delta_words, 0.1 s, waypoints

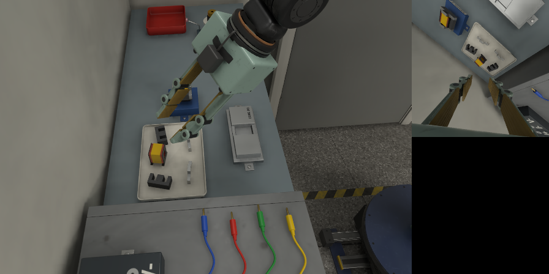R -79 502 435, -59 80 -6, 49 30 -82, 54. Base. Camera 696, -2 79 62, 100 2 0

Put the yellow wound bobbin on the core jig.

R left 20 down 34 away 11 tipnear 10 cw 12 tipleft 5 B500500500
